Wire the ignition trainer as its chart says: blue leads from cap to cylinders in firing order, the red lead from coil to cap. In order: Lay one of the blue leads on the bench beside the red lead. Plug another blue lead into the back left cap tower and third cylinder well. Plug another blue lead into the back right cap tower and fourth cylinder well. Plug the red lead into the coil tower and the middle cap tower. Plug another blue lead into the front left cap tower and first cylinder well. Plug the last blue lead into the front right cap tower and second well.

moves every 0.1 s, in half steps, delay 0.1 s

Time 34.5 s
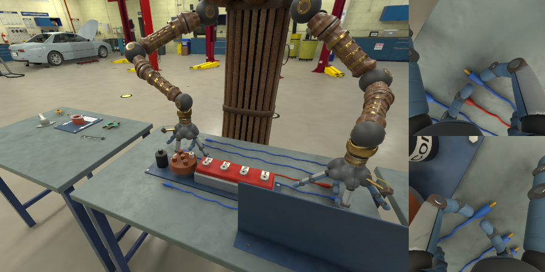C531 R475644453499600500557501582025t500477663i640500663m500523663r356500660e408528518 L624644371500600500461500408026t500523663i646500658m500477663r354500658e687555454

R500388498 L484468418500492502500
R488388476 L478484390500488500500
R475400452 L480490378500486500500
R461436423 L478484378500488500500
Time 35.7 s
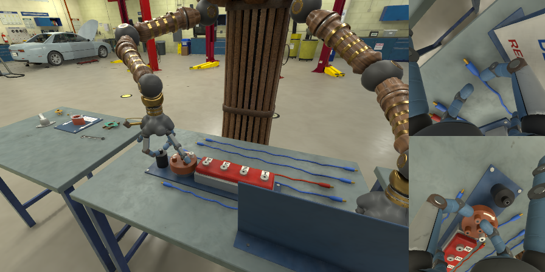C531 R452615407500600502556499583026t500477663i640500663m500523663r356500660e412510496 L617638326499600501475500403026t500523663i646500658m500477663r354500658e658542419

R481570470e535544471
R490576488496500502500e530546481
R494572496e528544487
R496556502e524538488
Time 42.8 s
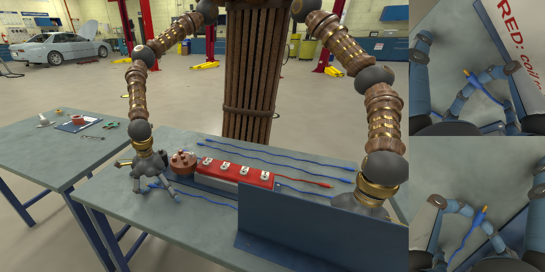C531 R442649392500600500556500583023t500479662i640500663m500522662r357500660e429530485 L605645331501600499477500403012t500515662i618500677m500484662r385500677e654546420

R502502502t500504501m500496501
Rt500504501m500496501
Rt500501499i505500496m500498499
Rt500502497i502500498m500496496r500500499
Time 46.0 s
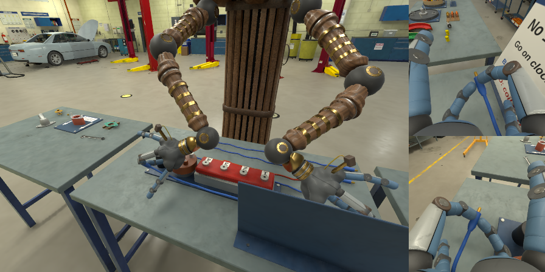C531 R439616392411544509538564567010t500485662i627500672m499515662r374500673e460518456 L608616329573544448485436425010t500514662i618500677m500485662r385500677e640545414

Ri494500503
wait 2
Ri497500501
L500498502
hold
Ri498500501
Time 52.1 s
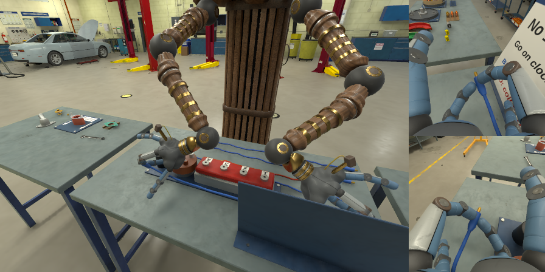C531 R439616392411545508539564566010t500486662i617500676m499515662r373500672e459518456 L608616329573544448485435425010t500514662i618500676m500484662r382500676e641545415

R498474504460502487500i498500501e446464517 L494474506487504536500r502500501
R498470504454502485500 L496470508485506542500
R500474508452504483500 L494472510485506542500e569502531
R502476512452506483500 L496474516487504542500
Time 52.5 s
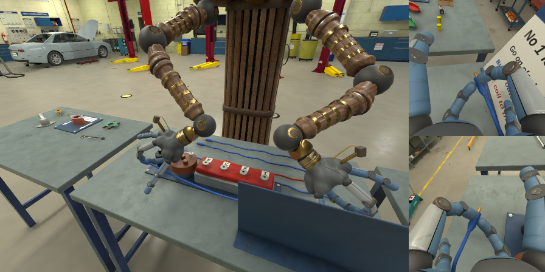C531 R439612392415553496545576547010t500486662i616500677m499515662r377500675e448510460 L607612329560555442499428431010t500514662i616500677m499484662r384500677e653545419

R504478516454508483500 L496478520489504544500
R510482522456512481500 L497480528489502544500
R513484530456514481500 L499482536489500544500
R517486536458516481500 L501486544489498544500t500493496m500512492
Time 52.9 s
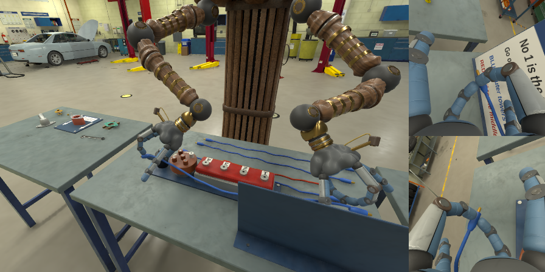C531 R441607395422560481558580516010t500486662i616500677m499515662r377500675e434508469 L605608333538566435522425437000t500507657i616500677m500493656r384500677e669548430

R519488540460516479500 L501488548489496544500
R517492532468514481500 L499490540493494536500t500502506i530500480m500497507r470500480
R508498518484508492500 L500494520498496518500t500500505m500498506
L498498504m500500505
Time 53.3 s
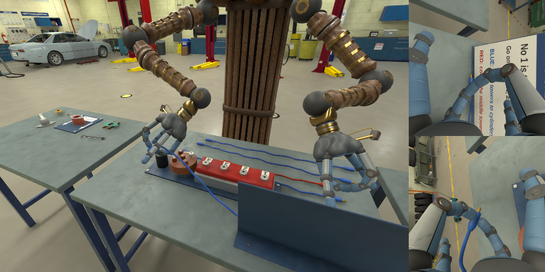C531 R446605402428564472569571486010t500486662i616500677m499516663r377500675e424512480 L605605342519570431547432444000t500508659i620500675m500493658r380500675e680556447

Lt500499500m501500500
R500498502500500500500 L500498502500500500500t500493495i499500501m500510493r501500501
Lt500490492i495500504m500515488r506500505
R500496506 Lt500494495i492500506m500508494r508500506
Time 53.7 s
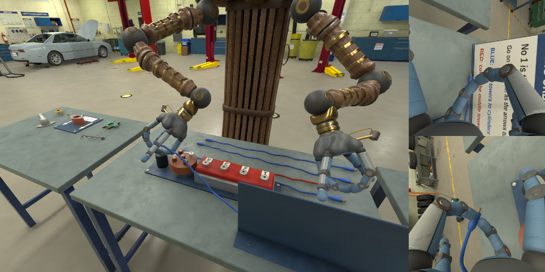C531 R446605402428564472569571484010t500486662i616500677m499516663r377500675e424512480 L604606342517570431548433444000t500508663i645500658m500492662r355500658e680556448

Lt500499499i492500506m500501499r508500506
Lt500500499i492500505r508500506
Li495500504m500501499
Lr505500504
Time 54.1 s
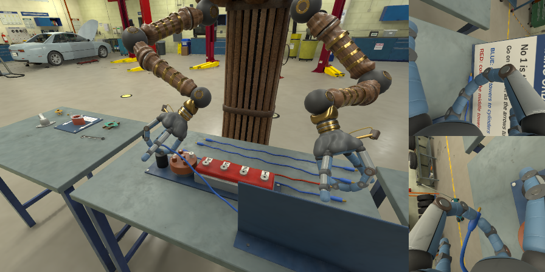C531 R446605402428564472569571484010t500486662i616500677m499516663r377500675e424512480 L604605343517570431548433444000t500508663i636500665m500492662r364500665e680556448

Lr504500503
R494498504500498498500 L498498504t500499499i499500501m500501499r502500502
R478500512502492494500 L490500506502504500500t500504500i503500498m500496500r497500498
R458504519506486488500 L474502510506508500500t500511500i508500494m500489501r489500492
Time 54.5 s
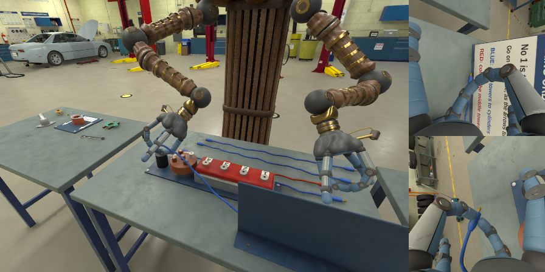C531 R446605402429564471569570484010t500486662i616500677m499516663r377500675e424512481 L604605342517570431548433444000t500508663i633500667m500492662r369500669e680556448

R435508527508478482500m500479482r494500496 L446504517514514502500t500515500i512500491m500485501r486500489
R421510533510474480500 L422506525520522502500i510500492r488500490
R417508534512472480500e436446587 L411508526522526502500r493500494
R419508532514472478500 L414510524522526502500t500501500
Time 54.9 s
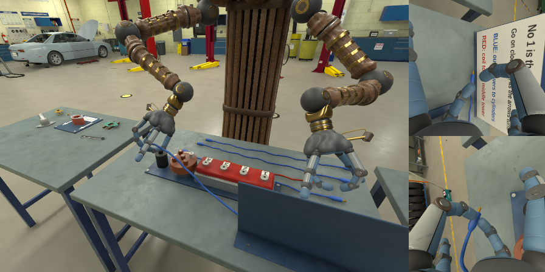C531 R433607407441573466578563499010t500486662i616500677m499516663r377500675e411505496 L593607346509577437542439433023t500522663i643500659m500479662r357500660e677555443

R419510532516472478500 L416510524524524500500
R419510532516474480500 L415510526524524500500m500501500
R419512532516474480500 L416512524524524498500m500501500
R417516532518474480500 L416512522524524498500
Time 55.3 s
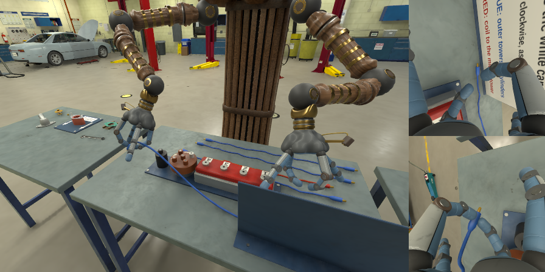C531 R416610413459585465584550523010t500486662i616500677m499516663r376500674e401493513 L574610351499587450528453416027t500523662i646500657m500476663r354500657e668552433

R417516532520474480500 L414514522522522498500
R419518530520474482500 L416514518522522498500
R425518527518476486500 L424516515520520496500
R431518527516478488500 L430516513518518496500
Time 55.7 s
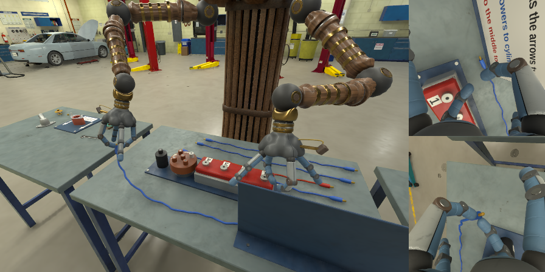C531 R399615420478594472582533546009t500486662i616500677m499515662r376500674e398483520 L554614356494594467512468406026t500523663i646500657m500477663r354500657e655548422

R431518529518480488500 L428518513518518496500
R429520529520480488500e500552504 L426520511518518496500
R429524529522478488500e502580504 L424524507516518496500
R425528531522478490500e508582488 L422528503516518494500
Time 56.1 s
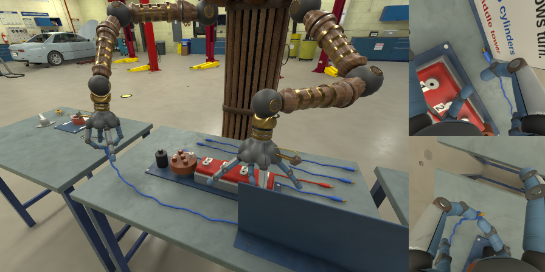C531 R383620426491598483576518562009t500486663i616500677m499515662r376500674e398487521 L538619359494598482497482402026t500523663i646500657m500477663r354500657e638545414

R431526529520480492500e517562470 L420532502518518492500
R446520521516482494500e519550458 L422534503516516492500
R466512515512488496500 L438540501512514494500
R490502508 L462552501508510498500
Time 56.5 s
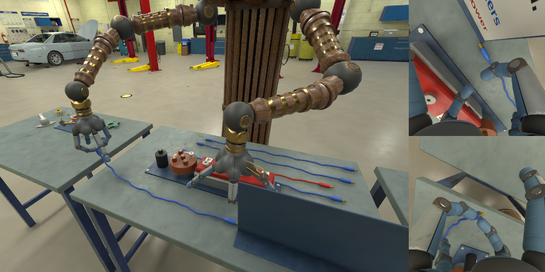C531 R368626432500600497566502575009t500486663i616500677m499515662r376500674e400500519 L520626360499600496483496401026t500523663i646500657m500477663r354500657e614541409

L484548502
L500532504
L504514502
R502496502500500502500
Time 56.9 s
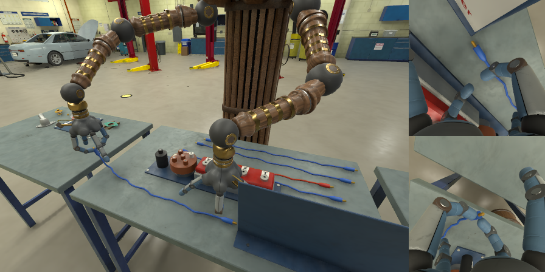C531 R366627433501600500565500576009t500486663i616500677m499515662r376500674e400502517 L514636360500600501479501402026t500523663i646500657m500477663r354500657e603542411

L504500500500500500500
hold
hold
hold
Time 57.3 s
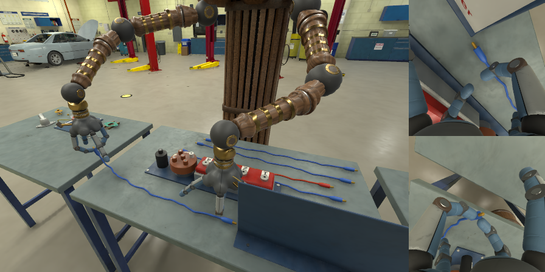C531 R366627433500600500565500576009t500486663i616500677m499515662r376500674e400502517 L514637360500600500479500402026t500523663i646500657m500477663r354500657e603543411

hold
R506494502 L506498502
R508494502 L506498502
hold
hold
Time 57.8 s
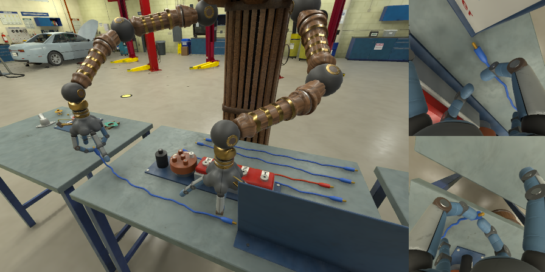C531 R367626433500600500565500576009t500486663i616500677m499515662r376500674e400501518 L514637360500600500479500402026t500523663i646500657m500477663r354500657e604543411

hold
L504502498498498500500
L506506492496492500500
L512518480490482502500
L517528468486474504500
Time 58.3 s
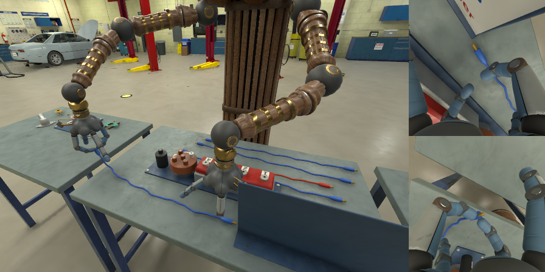C531 R367627433500600500565500576009t500486663i616500677m499515662r376500674e400501518 L515637359500600499482499402026t500523663i646500657m500477663r354500657e604543411

L517534468486472502500
L512532474488478500500
L508524488500488500500
L506514502514496502500
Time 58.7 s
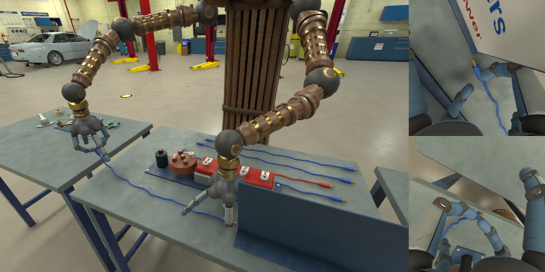C531 R367626433500600500565500576009t500486663i616500677m499515662r376500674e400501518 L517645352501599490500490401026t500523663i646500657m500477663r354500657e603546413

L504512506516500502500
Rm501479483 L504514506510500500500
L504510506504500500500
L504506504
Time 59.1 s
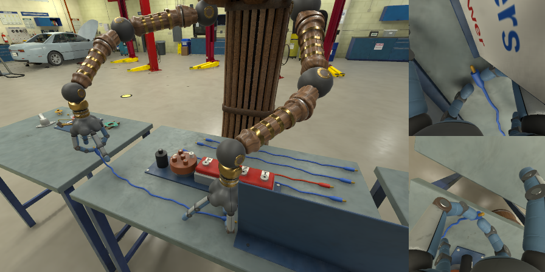C531 R367627433500600500565500576009t500486663i616500677m499515662r376500674e400501518 L518648353500600499502499400026t500523663i646500657m500477663r354500657e598546414

L504502502500500500500
hold
Lt500500501
hold
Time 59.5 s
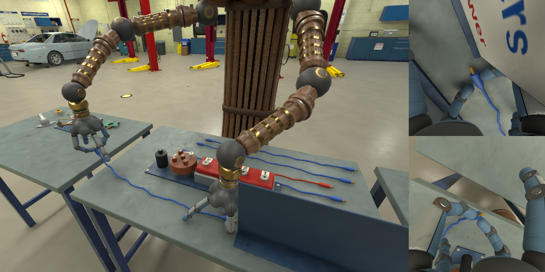C531 R367626434500600500565500576009t500486663i616500677m499515662r376500674e400501518 L518649353500600500502500400026t500523662i646500657m500478662r354500657e597546414

Lt500498501m500502501
L502502502t500496501m500504501
hold
Lt500496500m500504500
L502502504t500495500m500504500
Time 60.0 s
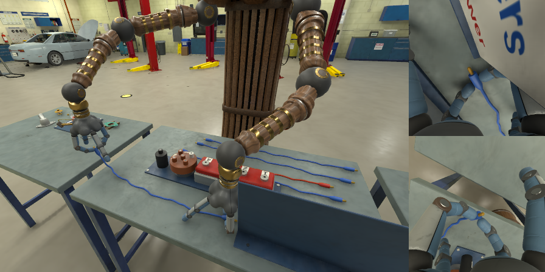C531 R367626433500600500565500576009t500486663i616500677m499515662r376500674e400501517 L518649353500600500502500400018t500519663i646500657m500481662r354500657e597546414

Lt500501500m501500500
Lt500499499i499500501m500502498r502500502
Lt500498497i496500504m500505496r507500506
Lt500496498i493500506m500507496
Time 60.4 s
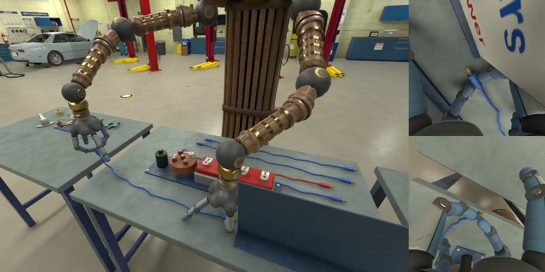C531 R367626433500600500565500576009t500486663i616500677m499515662r376500674e400501517 L518649353500600500502500400015t500517662i646500657m500483662r354500657e597546414

Lt500496498i492500506r508500506
R502498502 L506488508i492500506m500505497r508500506
R500500502 L508474512i492500506m500506497r508500506
R498506504 L514456518i492500505r508500505e528490491
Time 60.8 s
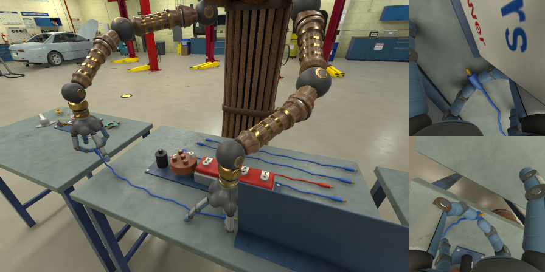C531 R367627433500600500565500576009t500486663i616500677m499515662r376500674e400501518 L518649353500600500502500400013t500517662i638500664m500484661r362500664e598546414

R500510502500498500500 L522440524t500496498i492500505r508500505e544488487
R508512498 L536430525i492500505r508500505e558490489
R522512492500498500500t500513489m500480484 L550432523502502500500i492500505r508500505e564492491
R546516479500496502500 L570450505502508500500i492500505r508500505
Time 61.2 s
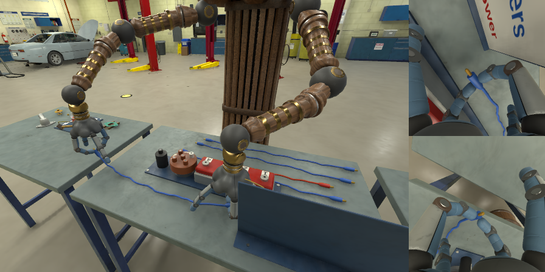C531 R366629433500600500564500577009t500486663i616500677m500515662r376500674e401503516 L522637358500600499502499400013t500516662i629500670m500484662r372500670e611545412

R571520465500492502500e517518460 L588474486502510500500t500496497i491500504m500507496r509500504
R585522458500492500500e521518452 L595490474502512500500i492500504r507500503
R585522456500494500500e525516450 L595496470502512500500
R585526458500494500500e527520451 L593504470502512500500t500496497r503500501
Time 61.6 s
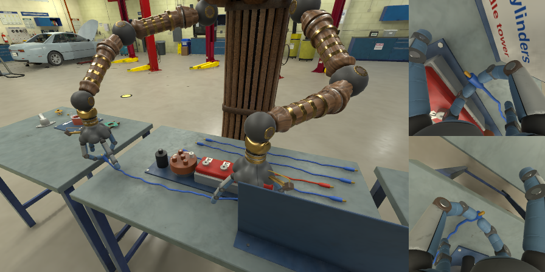C531 R380634426500600500560500580009t500486663i616500677m500515662r376500674e404505511 L539630356500600499495499400012t500516662i618500675m500484662r382500676e628545412

R581526462500492502500e529520449 L591514470502510498500
R577526465e529524455 L585530472
R567526469500496500500e531528457 L573542473500502500500
R552524479500496500500e525538472 L554544481
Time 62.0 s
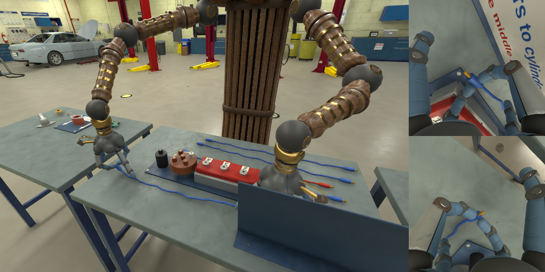C531 R397640417500600500557500582009t500486663i616500677m499515662r376500674e408508502 L558634349500600500488500401012t500516662i616500677m499484662r385500677e639544414

R536514485e518538488 L540532487
R520508494498498498500 L520516496
L506502500
hold
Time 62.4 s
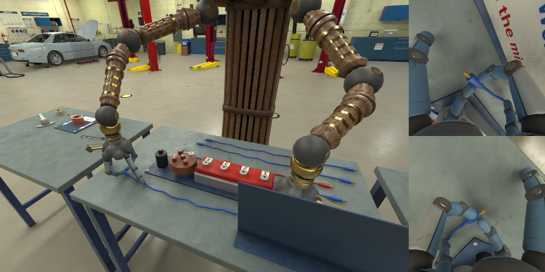C531 R405644413500600500555500584009t500486663i616500677m499515662r376500674e411514499 L567641345500600501488500401012t500516662i616500677m499484662r385500677e641546416

hold
hold
hold
R500500502 L498498502
hold
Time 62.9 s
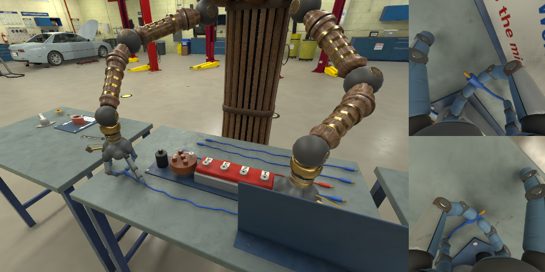C531 R405644413501600500554500584009t500486663i616500677m499515662r376500674e411514500 L567641345500600500488500401012t500516662i616500677m499484662r385500677e641546416

hold
hold
Rt500507495m500489493r497500498
Rt500500499m500499500r499500500
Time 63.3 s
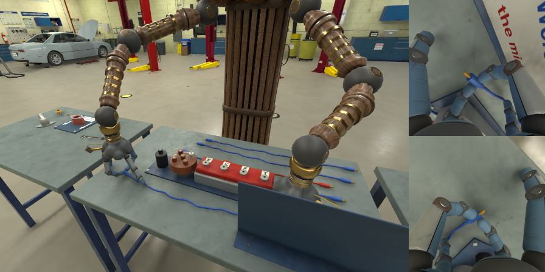C531 R405645413501600500554500584009t500486663i616500677m499515662r376500674e411514500 L567641345500600500488500401012t500516662i616500677m499484662r385500677e641546416

Rt500499500m500501500
R500500502
R500504502t500499500
R502510502t500498500i513500494r491500494
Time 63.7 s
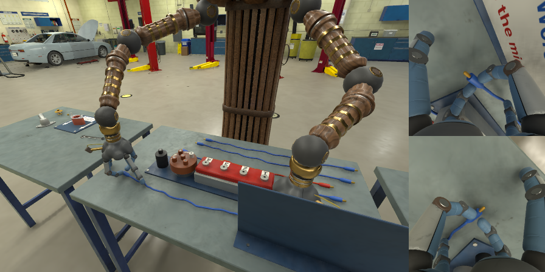C531 R405645413501600500554500584011t500485663i616500677m499516662r376500674e411514500 L567641345500600500488500401012t500516662i616500677m499484662r385500677e641546416

R502512502i519500490r486500490
R502512502i518500489r484500488
R502508500i512500491r487500490
Ri505500496r490500492
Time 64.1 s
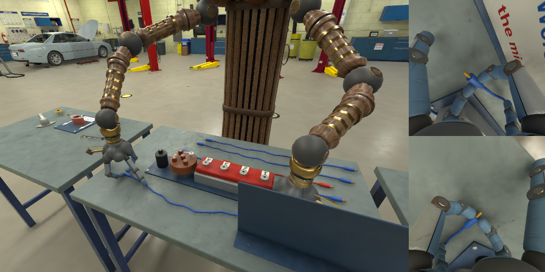C531 R405648413501600500555500584013t500483663i633500668m499516663r363500665e412516499 L567641345500600500488500401012t500516662i616500677m499484662r385500677e641546416

Ri501500499r497500498
Rr503500503
hold
Rt500495500i501500499m501507500r503500503
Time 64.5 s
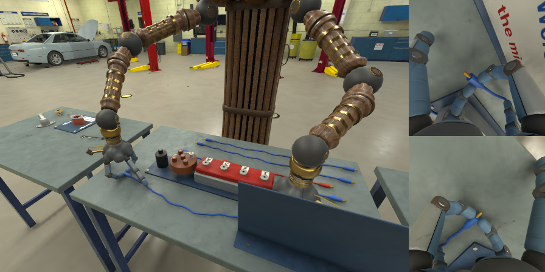C531 R405648413501600500554500584013t500483663i636500665m499516663r358500662e413517499 L567641345500600500488500401012t500516662i616500677m499484662r385500677e641546416

Rt500494500i506500496r498500498
Ri508500494r496500496
Ri507500494r494500494
Rr493499493 Lt500496498m502507496
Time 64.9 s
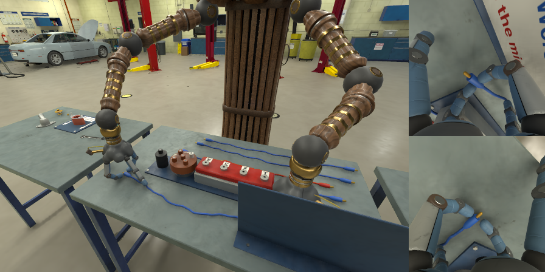C531 R405648413501600500554500584025t500478663i643500661m500522662r360500663e413517499 L567641345500600500488500401012t500516662i616500677m499484662r385500677e641546416

Ri504500496r492499492
R506488500i505500496r491499492
R514468494i505500496r494500494
R518454492500502502500i505500496r495501495
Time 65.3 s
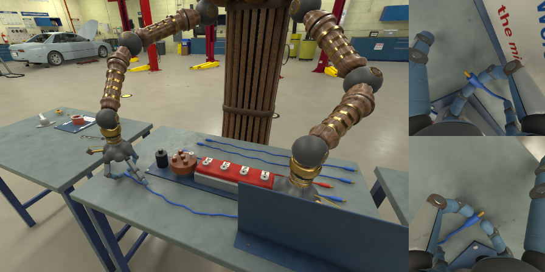C531 R406646413501600500554500584026t500477663i643500660m500523663r356499659e412516499 L566641345500600500488500401012t500516662i616500677m500484662r385500677e641546416

R518456494i502500498r500501500e498472486
R514472496
R506486498r501500501
hold
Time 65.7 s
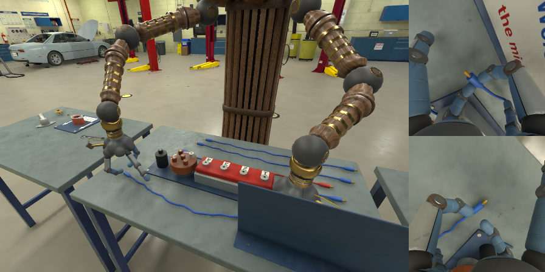C531 R409639411500600500555500583026t500477663i646500658m500523663r353500657e411509498 L567641345500600500488500401012t500516662i616500677m500484662r385500677e641546416

hold
hold
R502506502500508500500
R502514500500516500500
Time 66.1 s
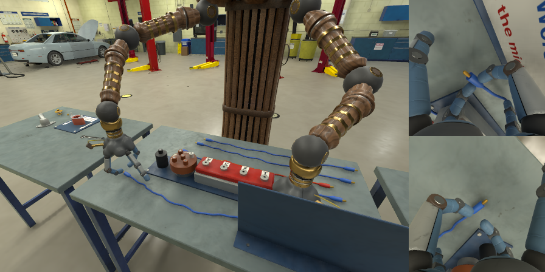C531 R409639411500600500556500583026t500477663i646500658m500523663r354500657e411509498 L566641345500600500488500401012t500516662i616500677m501485662r385500677e641546416

R504526498500520500500 L502500502t500495497m499507496
R502534496500522500500
R502532498500514502500
R502526502
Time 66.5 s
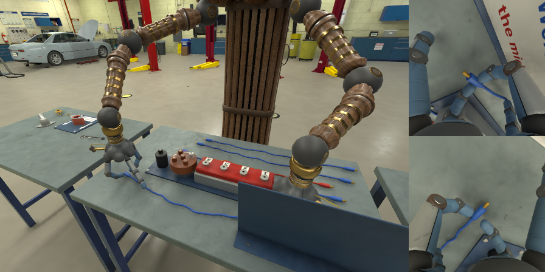C531 R409645410500600500568499574026t500477663i646500657m500523663r354500657e413514497 L567642345500600500488500401012t500516662i616500677m500484662r385500677e641546416

R502518502
R502512502500500500500
hold
hold
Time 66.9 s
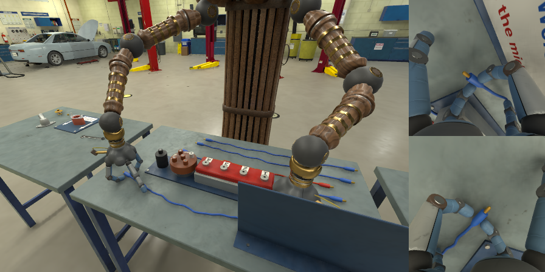C531 R409649410500600501568500573025t500478662i646500657m500523662r354500657e415518496 L567641345500600500488500401012t500516662i616500677m500484662r385500677e641546416

R502502502t500502501m500498501
Rt500504501m500496501
R504502502
Rt500504501m500496501
Rt500504501m499496501
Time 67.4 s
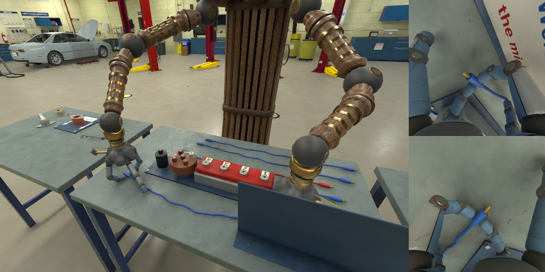C531 R409649410500600501568500573018t500481662i646500657m501519662r354500657e415518496 L567642345500600500488500401012t500516662i616500677m500484662r385500677e641546416

Rt500504501m499496501
Rt500499500m499499500
R502504502t500501498i497500503m500497497r503500503
Rt500503497i493500506m500494495r507500506e510504488
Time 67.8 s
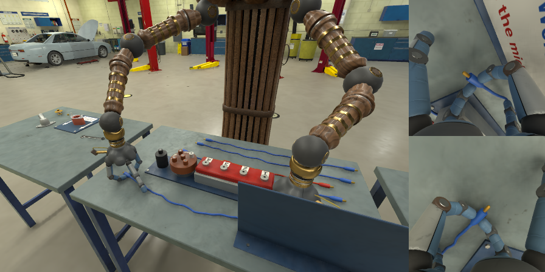C531 R409649410500600501568500573013t500484663i646500657m500517663r354500657e415518496 L567642345500600500488500401012t500516662i616500677m500484662r385500677e641546416

R502496502t500504497
R500486502i492500506r508500506
R496470504i492500506m500494497r508500506 L502496502500498500500
R492460508i492500506r508500506 L502496504500496500500
